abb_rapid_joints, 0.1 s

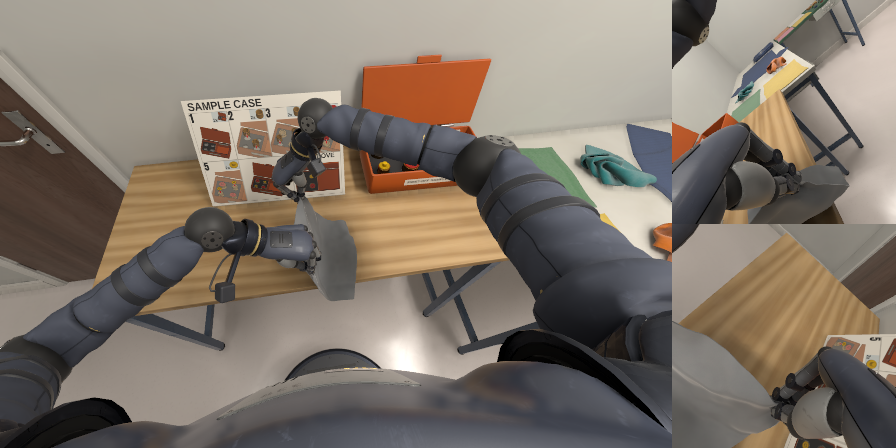R joints 70 14 -81 72 85 -67 -36, 544 27 991, 0 -22 -98, -1 98 -22, 0, tips 16 44 124, 25 49 125, 6 46 124, -10 43 56, -22 42 51. L joints 27 39 -52 122 72 -60 -33, 347 18 992, 1 -22 -98, 1 98 -22, 0, tips 18 -44 125, 26 -50 126, 6 -45 125, -10 -43 56, -22 -42 51. Torso joints 829. Base. Head -8 58. Camera 119 -9 1526, 52 -7 -85, -14 -99 0
T_ROB_R: MoveAbsJ [70.3,13.7,-81.4,72.1,85.0,-67.4,-36.1], vmax, fine, tool0;
T_ROB_R: g_MoveTo 0.0;
T_ROB_R: Set_thumb [16.1,44.4,123.7];
T_ROB_R: Set_index [25.3,49.3,125.5];
T_ROB_R: Set_middle [5.8,45.5,124.1];
T_ROB_R: Set_ring [-10.0,43.1,55.7];
T_ROB_R: Set_little [-22.0,41.8,50.9];
T_ROB_L: MoveAbsJ [27.3,39.4,-51.5,122.5,71.9,-60.3,-33.1], vmax, fine, tool0;
T_ROB_L: g_MoveTo 0.0;
T_ROB_L: Set_thumb [17.5,-43.9,125.4];
T_ROB_L: Set_index [26.0,-49.7,125.6];
T_ROB_L: Set_middle [5.9,-44.8,124.5];
T_ROB_L: Set_ring [-10.4,-42.9,55.8];
T_ROB_L: Set_little [-21.9,-41.6,50.6];
Set_torso [829.5];
Set_base [0.0,0.0,0.0];
Set_head [-7.9,58.1];

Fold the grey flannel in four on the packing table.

T_ROB_R: MoveAbsJ [69.9,10.0,-82.3,68.8,83.4,-66.8,-35.5], vmax, fine, tool0;
T_ROB_R: Set_thumb [21.3,82.8,98.7];
T_ROB_R: Set_index [16.1,27.8,114.5];
T_ROB_R: Set_middle [3.4,27.9,111.3];
T_ROB_R: Set_ring [-10.4,42.6,55.8];
T_ROB_R: Set_little [-21.3,41.2,51.1];
T_ROB_L: MoveAbsJ [24.8,42.9,-50.2,121.7,75.6,-57.7,-38.3], vmax, fine, tool0;
T_ROB_L: g_MoveTo 0.5;
T_ROB_L: Set_thumb [21.7,-89.0,98.5];
T_ROB_L: Set_index [15.5,-27.4,114.0];
T_ROB_L: Set_middle [3.5,-26.8,111.0];
T_ROB_L: Set_ring [-10.5,-42.6,55.9];
T_ROB_L: Set_little [-21.4,-41.4,50.9];
